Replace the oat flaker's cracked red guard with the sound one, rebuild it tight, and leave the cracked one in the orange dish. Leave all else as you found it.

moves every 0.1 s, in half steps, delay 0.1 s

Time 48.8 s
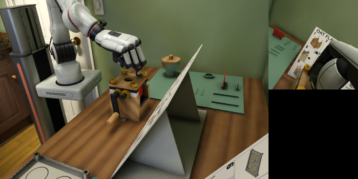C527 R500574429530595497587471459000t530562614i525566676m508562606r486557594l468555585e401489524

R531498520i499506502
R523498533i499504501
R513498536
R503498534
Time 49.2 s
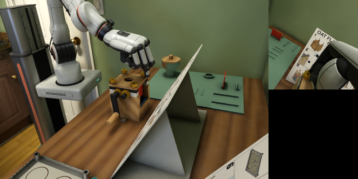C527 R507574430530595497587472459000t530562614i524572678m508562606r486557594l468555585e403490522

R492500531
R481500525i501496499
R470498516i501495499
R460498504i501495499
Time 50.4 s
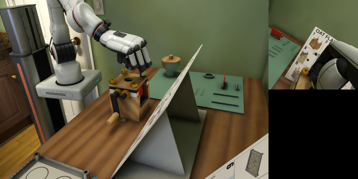C527 R504574427529596497587472459000t530562614i525565676m508562606r486557594l468555585e403490521

R513498536
R501498534
R492500531
R482500527
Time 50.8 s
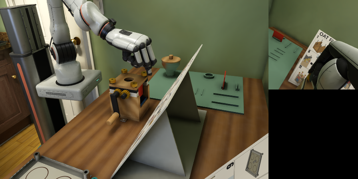C527 R508574433530595497587472459000t530562614i524573678m508562606r486557594l468555585e402489524

R470498518i501495499
R460498506
R457498494i500497499
R468500490
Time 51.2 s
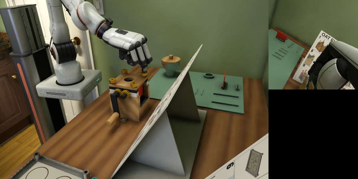C527 R504574438530595497587471459000t530562614i525569677m508562606r486557594l468555585e399489529

R487500496
R498500500i500501500
Ri500502501
R498500498
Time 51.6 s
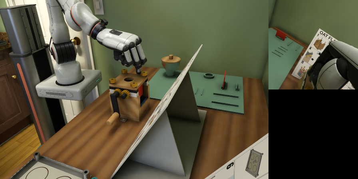C527 R499574436530595497587471459000t530562614i525566676m508562606r486557594l468555585e398489529

R495500479i500502501
R494500458i499502501
R514500460
R536498473
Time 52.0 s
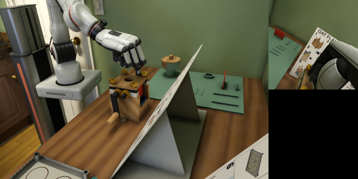C527 R499574431530595497587471459000t530562614i525567676m508562606r486557594l468555585e400489526

R540498496
R533498520
R523498533i499504501
R516498538
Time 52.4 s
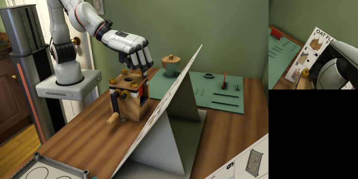C527 R505574428529596497587472459000t530562614i524569677m508562606r486557594l468555585e403490521

R503498536
R492500531
R481498525i501495499
R470498518i501495499
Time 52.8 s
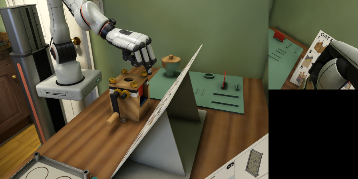C527 R508574435530595497587471459000t530562614i524573678m508562606r486557594l468555585e402489525

R460498506i501494498
R456500490i501493498
R463498467i500496499
R482500456i499501500
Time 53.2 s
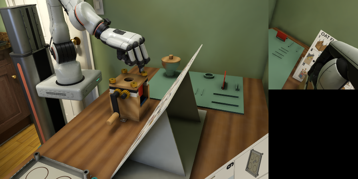C527 R501574436530595496587471459000t530562614i525565676m508562606r486557594l468555585e399489529

R514502460i499502501
R538500472
R540498496
R531498520i499503501
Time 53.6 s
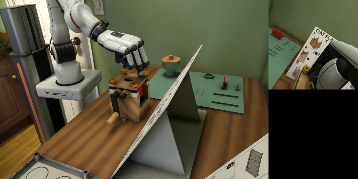C527 R502574428530595497587472459000t530562614i525565676m508562606r486557594l468555585e403490522

R523496533
R513498534i500499500
R503498532
R492498529i501495498
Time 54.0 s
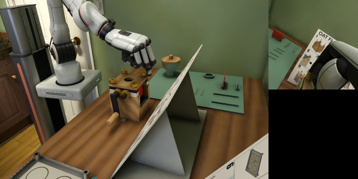C527 R508574431530595497587472459000t530562614i523574679m508562606r486557594l468555585e403489523

R484498527i501493498
R472500518i501492498
R460498504i501495498
R456498492i500498499
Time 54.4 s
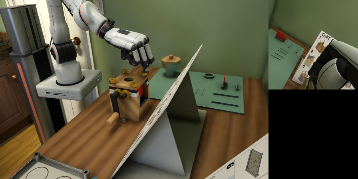C527 R505574437530595497587471459000t530562614i525567676m508562606r486557594l468555585e400489528

R467500470
R486502458i499502501
R514500460
R536498473i500502501
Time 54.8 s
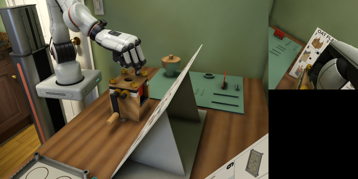C527 R499574431530595497587471459000t530562614i525565676m508562606r486557594l468555585e400489526

R540500498
R531498520i500502501
R521496531
R511498533i500496499
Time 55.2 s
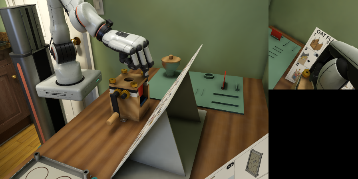C527 R506574428529596497587472459000t530562614i524572678m508562606r486557594l468555585e403490521

R501500532
R492500529i501493498
R481498523i501493498
R472498516i501492498
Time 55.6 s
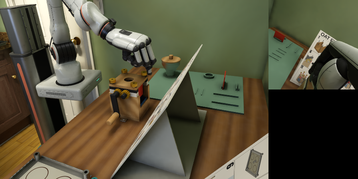C527 R508574435530595497587471459000t530562614i523574679m508562606r486557594l468555585e402489525

R462496503i501495498
R456498488
R452498458
R452500432i500501501
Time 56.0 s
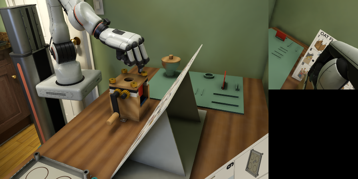C527 R500574436530595496587471459000t530562614i525564675m508562606r486557594l468555585e399489529

R452502416i499502501
R454502418i499503501
R471500452
R490498485
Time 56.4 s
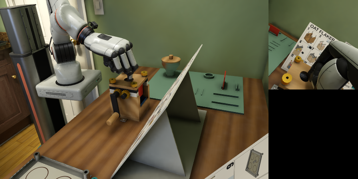C527 R490574419530595497587471459000t530562614i525567676m508562606r486557594l468555585e402490520

hold
hold
hold
hold
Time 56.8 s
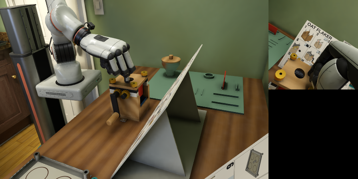C527 R489574417530595497587471459000t530562614i525565676m508562606r486557594l468555585e402490518

R496498456
R496498418
R520502430
R548500467
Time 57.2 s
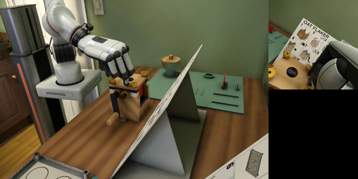C527 R489574408530595497587472459000t530562614i525565676m508562606r486557594l468555585e405492511

R551498503
R534496523
R513496533
R497498537i500503501
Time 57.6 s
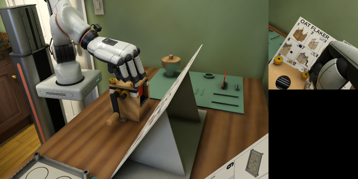C527 R497574406529596497587472459000t530562614i525566676m508562606r486557594l468555585e408493507

R493498537i500502501
R493500537
R491498538i501494498
R481498539i500494498
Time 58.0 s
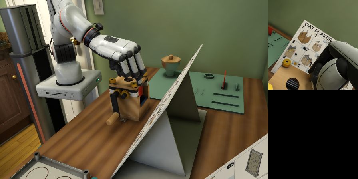C527 R498574412530595497587471459000t530562614i524575679m508562606r486557594l468555585e406491512

R458498518
R442498490i500497499
R458500460i500498500
R492500447i500499500
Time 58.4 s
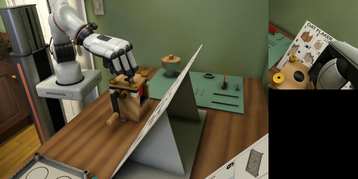C527 R490574416530595496586471459000t530562614i524569677m508562606r486557594l468555585e403490517

R523502452
R542500470
R540498498
R533498520i499504501
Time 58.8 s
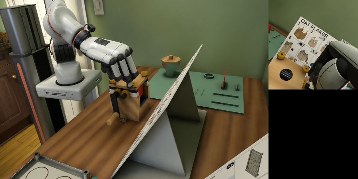C527 R492574406530595497587472459000t530562614i525565676m508562606r486557594l468555585e406493508

R523496531
R513498534
R503498532i500498499
R494498529i501496499
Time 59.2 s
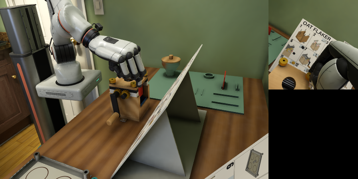C527 R498574410530595497587472459000t530562614i523574679m508562606r486557594l468555585e407492510

R483498525i501494499
R474498518i501493498
R463498507i501493498
R454498492i501489497
